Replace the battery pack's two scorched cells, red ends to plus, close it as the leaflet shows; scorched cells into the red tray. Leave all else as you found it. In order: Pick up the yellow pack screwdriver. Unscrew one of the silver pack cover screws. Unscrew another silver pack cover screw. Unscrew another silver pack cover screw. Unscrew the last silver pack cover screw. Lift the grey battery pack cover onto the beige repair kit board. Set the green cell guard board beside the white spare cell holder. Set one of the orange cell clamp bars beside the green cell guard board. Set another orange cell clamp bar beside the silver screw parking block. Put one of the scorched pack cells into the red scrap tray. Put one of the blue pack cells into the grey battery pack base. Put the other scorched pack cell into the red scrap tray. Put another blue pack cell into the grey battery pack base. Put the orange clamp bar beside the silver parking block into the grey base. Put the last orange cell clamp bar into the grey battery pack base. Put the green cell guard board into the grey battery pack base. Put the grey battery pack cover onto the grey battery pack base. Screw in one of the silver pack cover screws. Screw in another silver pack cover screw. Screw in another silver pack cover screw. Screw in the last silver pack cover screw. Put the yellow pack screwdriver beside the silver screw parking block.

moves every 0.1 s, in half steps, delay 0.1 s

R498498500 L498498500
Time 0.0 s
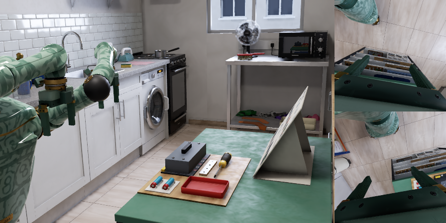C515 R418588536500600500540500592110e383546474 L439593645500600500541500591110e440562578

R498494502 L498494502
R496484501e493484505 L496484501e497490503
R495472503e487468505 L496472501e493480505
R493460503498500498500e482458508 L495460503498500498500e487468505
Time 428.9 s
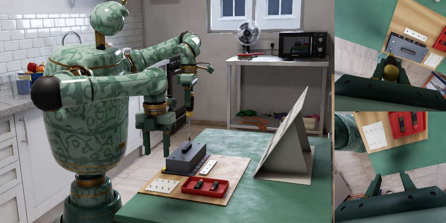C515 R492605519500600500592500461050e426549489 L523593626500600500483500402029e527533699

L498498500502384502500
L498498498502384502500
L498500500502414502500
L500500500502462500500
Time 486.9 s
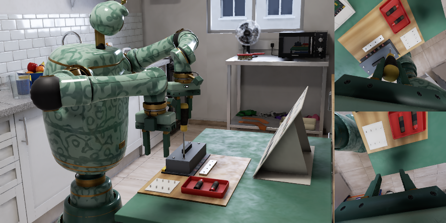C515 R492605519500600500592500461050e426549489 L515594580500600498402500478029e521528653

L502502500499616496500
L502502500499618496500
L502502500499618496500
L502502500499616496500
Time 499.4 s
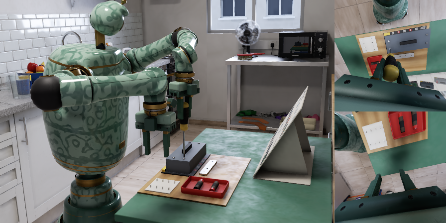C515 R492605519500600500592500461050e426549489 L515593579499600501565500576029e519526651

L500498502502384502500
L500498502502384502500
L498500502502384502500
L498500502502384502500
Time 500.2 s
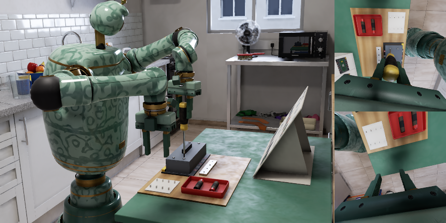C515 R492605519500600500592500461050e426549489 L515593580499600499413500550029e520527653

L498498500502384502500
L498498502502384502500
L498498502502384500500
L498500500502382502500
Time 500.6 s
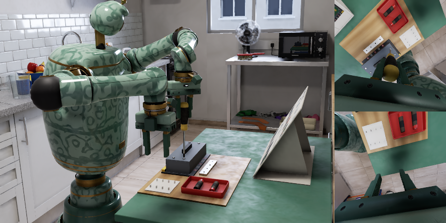C515 R492605519500600500592500461050e426549489 L515593580500600498407499464029e520526653

L498500500502382502500
L498498500503384503500
L498498500503384503500
L498500500502384502500
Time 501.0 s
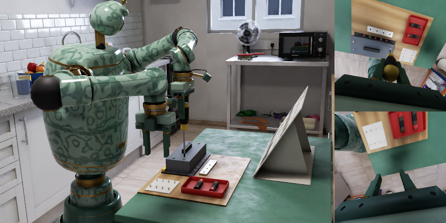C515 R492605519500600500592500461050e426549489 L515593580502600499470500405029e519526652

L498500500502384502500
L498498500502382502500
L498498500502394502500
L500498500502438502500
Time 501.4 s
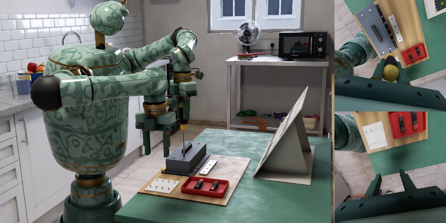C515 R492605519500600500592500461050e426549489 L515593579502600501555500417029e519527651

L500498500500480500500
hold
hold
L500500502500500500500
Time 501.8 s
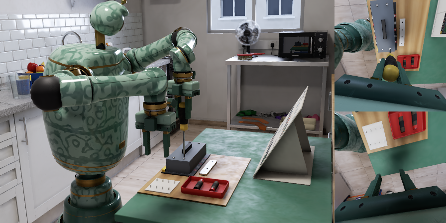C515 R492605519500600500592500461050e426549489 L515593579501600501576500435029e519527651

L500504502
L500508500
L500508500500522500500
L500504502498568498500
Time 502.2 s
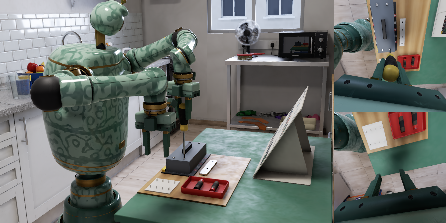C515 R492605519500600500592500461050e426549489 L515594579501600501576500435029e519527651

L499502504498604498500
L499502504498616498500
L500502502499618496500
L500502502499618496500
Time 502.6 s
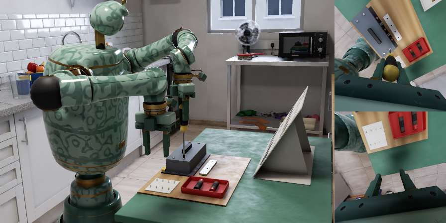C515 R492605519500600500592500461050e426549489 L515594579501600500519500402029e519527652

L499502504498618498500
L501502504498618498500
L502502502498618498500
L502502502499618496500
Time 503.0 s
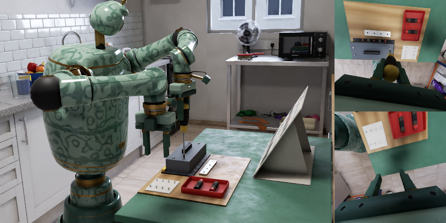C515 R492605519500600500592500461050e426549489 L515594580501600498436499423029e520527653

L500502502499618496500
L502502502499618496500
L502502502498618498500
L502502500498618498500
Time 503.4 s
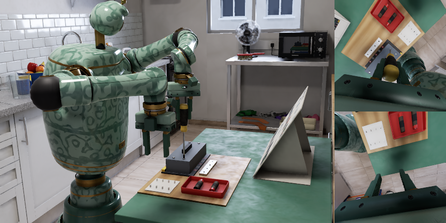C515 R492605519500600500592500461050e426549489 L515594580500600498400500502029e520527653

L502502500499618496500
L500502500499618496500
L500502500499618496500
L500502500499618496500
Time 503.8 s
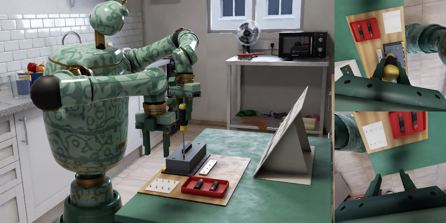C515 R492605519500600500592500461050e426549489 L515594580498600498438500579029e520528653

L502502500498616498500
L500502500498618498500
L500502500499618496500
L498502500499618496500
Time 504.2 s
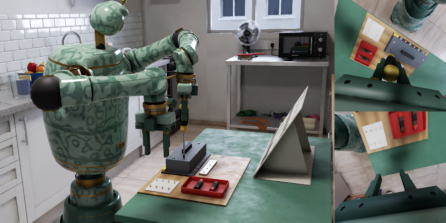C515 R492605519500600500592500461050e426549489 L515594579498600500522501597029e520528652

L498500502498596498500
L500494502500550498500
L500490502500512498500
L500490502502466500500
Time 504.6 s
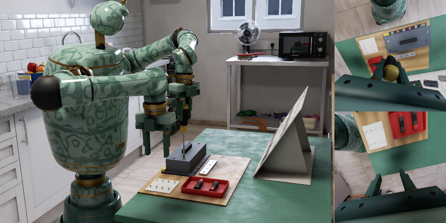C515 R492605519500600500592500461050e426549489 L515594579499600501577501563029e519527651

L498496502502418502500
L500498502502390502500
L500498502502384502500
L500498502502384502500
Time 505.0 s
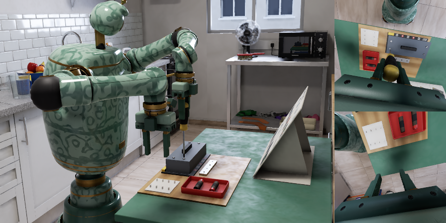C515 R492605519500600500592500461050e426549489 L515593580498600501536500593029e519527651

L500500502502384502500
L500500502502384502500
L498498502502384502500
L498498502502384502500
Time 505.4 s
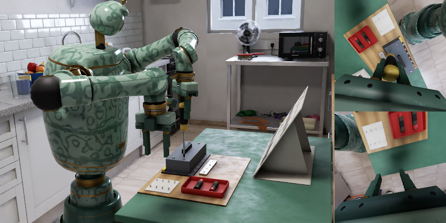C515 R492605519500600500592500461050e426549489 L515593580498600499450500587029e520527653

L498498500502384502500
L498498500502384502500
L498498502502382502500
L498498502502382502500
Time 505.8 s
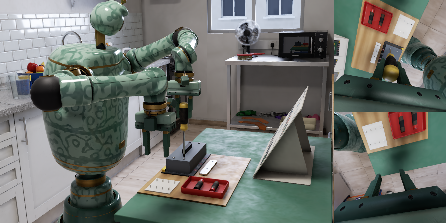C515 R492605519500600500592500461050e426549489 L515593580499600498401500516029e520527653

L498498502502384502500e495492495
L498498500503384503500
L498498500503384503500
L498500500502384500500
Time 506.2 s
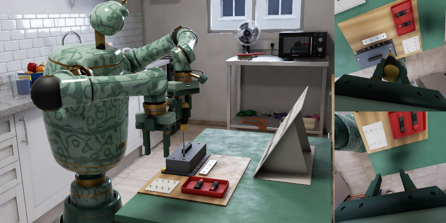C515 R492605519500600500592500461050e426549489 L515593580501600498425499433029e519526653

L498500500502382500500
L498498500502384502500
L500498500502384502500
L500498500502382502500
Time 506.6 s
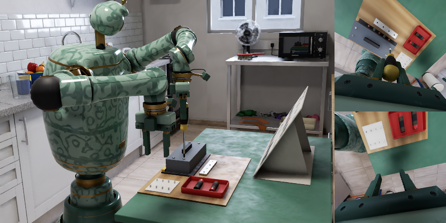C515 R492605519500600500592500461050e426549489 L515593579502600500505500400029e518525652

L498498500502384502500
L498500500502420502500
L500500500500466502500
hold
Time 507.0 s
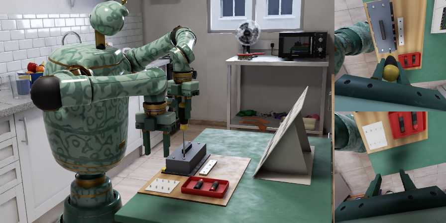C515 R492605519500600500592500461050e426549489 L515593579502600501574500433029e518525651

L498498502500500500500
L498498502
L500502500
L500506500
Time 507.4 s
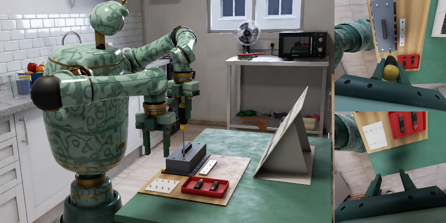C515 R492605519500600500592500461050e426549489 L515593579501600501576500435029e518525651

L500508502500510500500
L497504503498554498500
L499502504498596498500
L500502502498614498500
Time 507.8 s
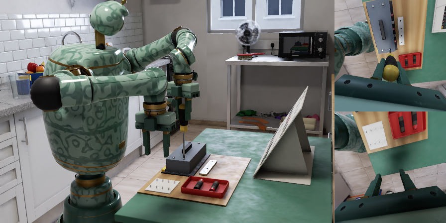C515 R492605519500600500592500461050e426549489 L515594579501600500564499423029e519526651

L500502502498616498500
L500502502499616496500
L499502504498616498500
L501502504498618498500
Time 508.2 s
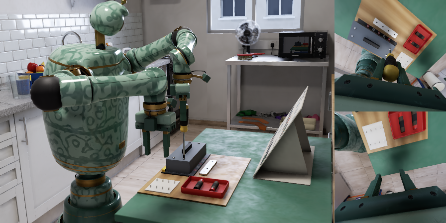C515 R492605519500600500592500461050e426549489 L515595580502600499481499402029e519526652

L501502504498618498500
L502502502499616496500
L500502502499616496500
L502502502499616496500
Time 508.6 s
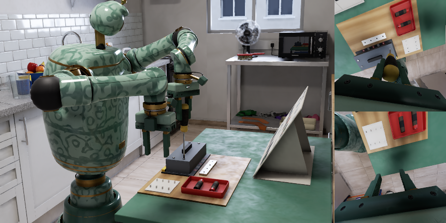C515 R492605519500600500592500461050e426549489 L515595580500600498412499453029e520526653

L502502502498616498500
L502502500500616498500
L502502500501616496500
L500502502499618496500
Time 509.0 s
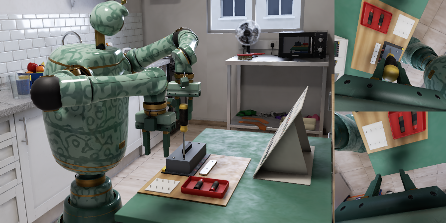C515 R492605519500600500592500461050e426549489 L515595580499600498408500539029e520527653

L500502502499610496500
L502502500500582498500
L500498502502466500500
hold
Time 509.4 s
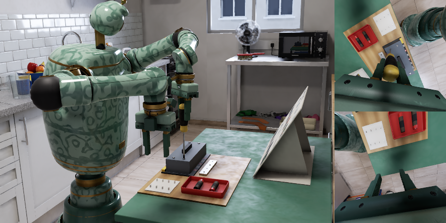C515 R492605519500600500592500461050e426549489 L515595580498600499460500592029e520527653

L500498502500478500500
hold
hold
L500500500500542498500
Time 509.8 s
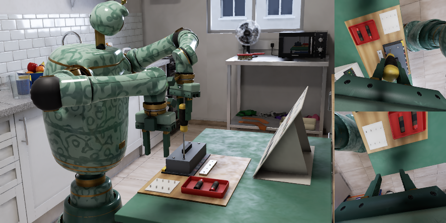C515 R492605519500600500592500461050e426549489 L515595580498600498437500578029e520527653

L500502500498582498500
L500502502498562498500
hold
hold
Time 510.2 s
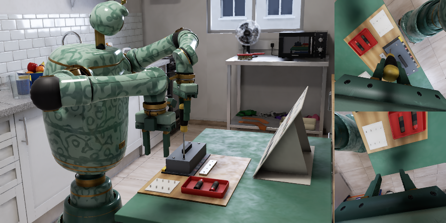C515 R492605519500600500592500461050e426549489 L515595580498600499470501595029e520527653

hold
L498502500502490498500
L498500500502478500500
L500490502500482500500
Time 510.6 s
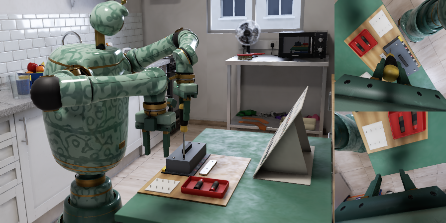C515 R492605519500600500592500461050e426549489 L515595580498600499469501595029e520527653

L499478504498488502500
L500478510492466507500
L500486518485436511500
L503490525484422517500
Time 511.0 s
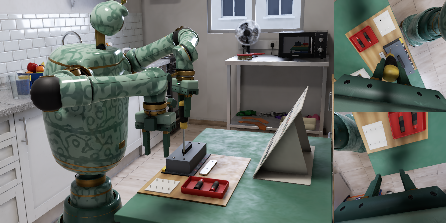C515 R492605519500600500592500461050e426549489 L515592581497600496452502588029e521526655

R501498506 L503490525483420521500
R507490526507500497500 L501492523484420525500
R513478552516500493500 L501494523488420528500
R522468580525500489500 L503496525489422532500
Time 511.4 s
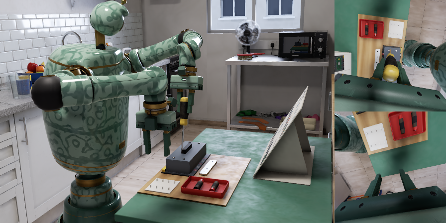C515 R493604522501600502592500461050e427549489 L516590585490597478410501544029e526530670

R526462598529500488500 L501498525488424534500
R528456606532500486500 L501500523490426539500
R528456608534500487500 L502500521491426541500
R530454609536500487500 L501502523495428544500
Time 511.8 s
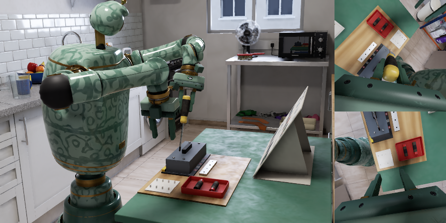C515 R498596541509597522592500461050e433548490 L516590590484591462403478489029e529537684

R530454607536500485500e537498510 L499502522494430548500
R530454609534500485500e539498510 L500504520495432550500
R530454609534500485500e544502514 L500506520497436553500
R531472605534500485500 L500508520496438556500
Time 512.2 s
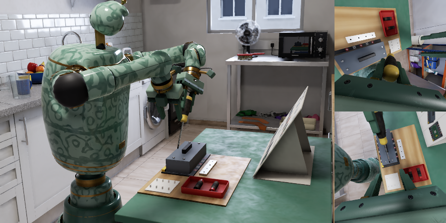C515 R505587565519587545592500461050e441548492 L516590595478582447436447445029e530545697

R530492599532500486500 L501508516497442553500
R523512574523500491500 L500506510499464533500
R515524546 L497502503499490512500
R508518520
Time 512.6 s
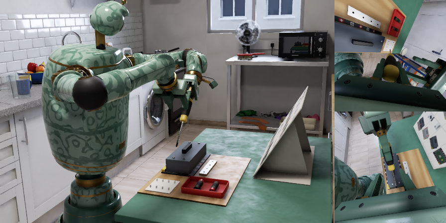C515 R512585585526575561592500461050e452552495 L516592598474572436483431429029e528553707

hold
hold
R498500502
L500498500
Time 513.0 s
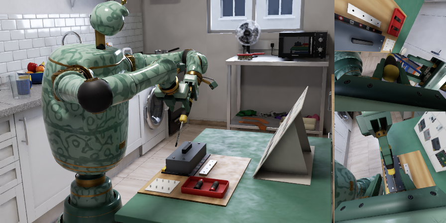C515 R513587588526574562592500461050e454553496 L516592598473572436484431429029e528554707

R500502502
R505514513
R511528525502500500500
R513530527
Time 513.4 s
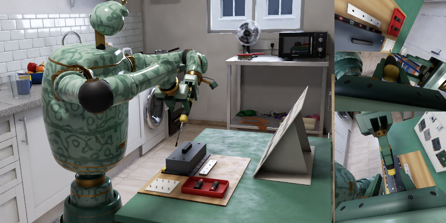C515 R513589589526573562592500461050e455554497 L516592598473572436484431429029e528554707

R509526523
R508522520
R506520518
R504512511
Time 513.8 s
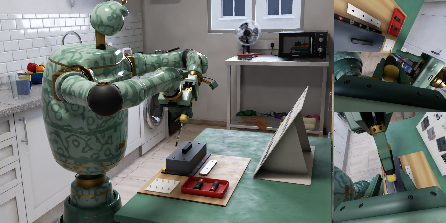C515 R516595594526573563592501461050e460557500 L516592598473572436484431429029e528554706

hold
hold
R498498500500502500460
R498498500500502500460
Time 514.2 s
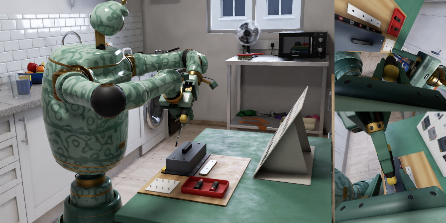C515 R516596596526573563592501461050e462558501 L516592598473572436483431429029e528554706

R500498500500500500462
hold
hold
hold
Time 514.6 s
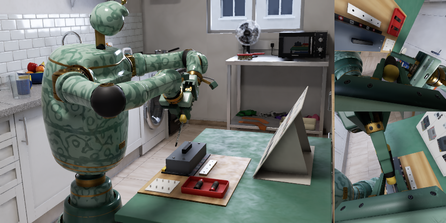C515 R516596595526573563592501460027e462557501 L516592598473572436484431429029e528554706

L498500500500500500527
hold
R498500500
hold
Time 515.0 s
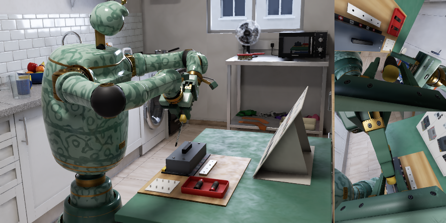C515 R516596595526573563592501460027e462557501 L516592598473572436484431429056e528554706

L504486511
L510466531
L517448553
L523434573
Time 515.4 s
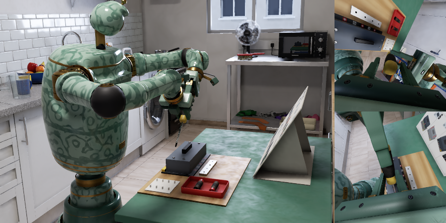C515 R516597595526573563592501460027e461558501 L518587603473572436484431429056e527552709

L526436587
L526450600500500500500e452482580
R512506501498500502500 L523464593e455490568
R535520501491500502500 L517474573
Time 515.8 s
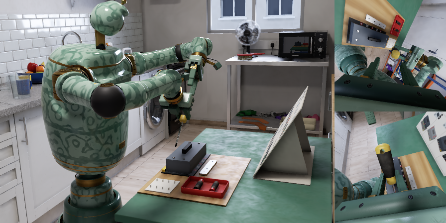C515 R517597595526573563592501460027e461558501 L524575622474572436484431429056e519548725

R556538498482500508500 L511484545500502500500
R573550495469500512500 L506494520
R581554495460500514500
R583554493458500515500 L498500502
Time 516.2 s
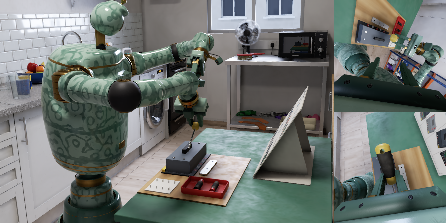C515 R530606595520585550592501461027e472556509 L526573630473572436484431429056e514548732

R581554493458500515500
R577558492458500515500 L498498500
R565566492458500515500
R545580491458500513500
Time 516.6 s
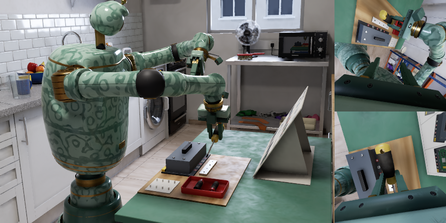C515 R547619593507597521592502461027e489552531 L526573630473572436484431429056e514548732

R524586493465500511500
R507582495480500506500
R500568498
R500550498
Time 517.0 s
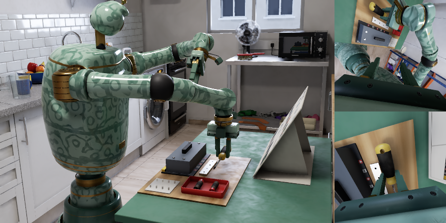C515 R552637592499600501592501461027e496559551 L526573630473572436484431429056e514548732

R498530500498500500500
R498512500
hold
hold
